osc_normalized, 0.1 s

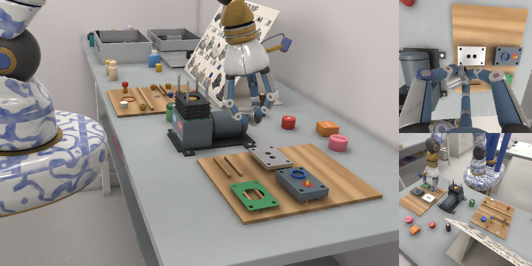R 515 -109 110, 24 -8 -97, -43 -90 -3, 23, tips 0 -25 146, 6 4 139, -22 14 146. Base. Camera 167 -825 406, 28 87 -40, 96 -29 3

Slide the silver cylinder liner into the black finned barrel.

[0.054, -0.018, 0.012, -0.063, -0.076, 0.111, 0.88, 0.000, 0.000, 0.000, 0.000, 0.000, 0.000, 0.000, 0.000, 0.000, 0.000, 0.000, 0.000]
